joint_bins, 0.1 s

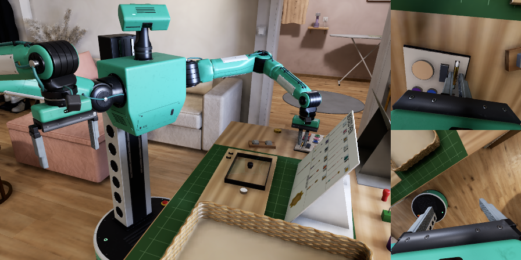R joints 1 112 13 102 115 -98 17, 445 -532 305, 0 0 -100, 0 -100 0, 110. L joints 104 64 -118 91 96 -74 -51, 592 467 24, -1 0 -100, -97 -24 1, 13. Torso joints 538. Base. Camera 1054 -788 624, -61 68 -40, 74 67 1

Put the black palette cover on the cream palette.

128 128 128 128 128 128 128 255 131 129 130 130 129 123 128 53 128 128 128 128
